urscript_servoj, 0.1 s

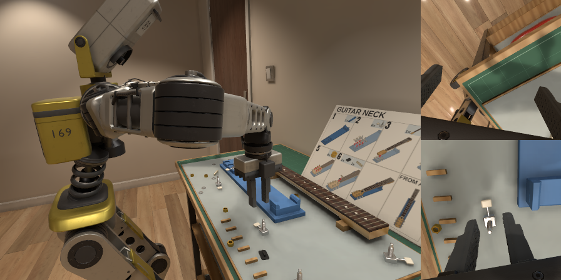R joints 106 76 -117 118 -92 78 -49, 362 -333 89, 0 0 -100, 100 2 0, 29. L joints 101 67 -99 100 -85 91 -110, 437 348 164, 0 0 -100, 60 -80 0, 110. Torso joints 389. Base. Camera 42 -797 402, 38 89 -26, 91 -41 -8
servoj([1.8498, 1.3207, -2.0485, 2.0643, -1.6041, 1.3564, -0.8635]) # right
rq_move(188) # right
servoj([1.7684, 1.1621, -1.7256, 1.7383, -1.4845, 1.5834, -1.9260]) # left
rq_move(0) # left
set_torso([0.389])
set_base([0.000, 0.000, 0.0000])

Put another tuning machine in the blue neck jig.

servoj([1.8180, 1.3554, -2.0660, 2.0531, -1.6442, 1.3326, -0.8387]) # right
servoj([1.7687, 1.1624, -1.7257, 1.7395, -1.4854, 1.5838, -1.9252]) # left
